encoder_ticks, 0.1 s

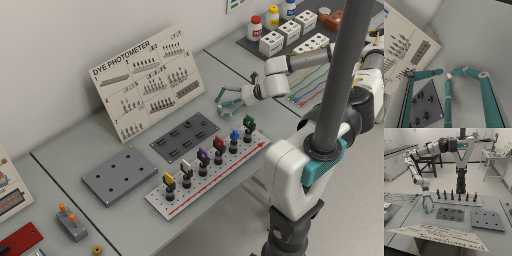R joints 71 72 -98 112 -146 29 52, 579 -263 18, 69 24 -68, -65 -22 -73, 29, tips 0 -21 199, 18 10 199, -18 10 199. Torso joints 369. Base. Camera -378 707 1406, 51 -43 -75, -65 -76 0
2859,2866,937,3319,391,2376,2642,29,0,-21,199,18,10,199,-18,10,199,369,0,0,2048

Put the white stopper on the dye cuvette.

2796,2879,983,3342,261,2354,2736,29,0,-21,199,18,11,199,-18,10,199,369,0,0,2048
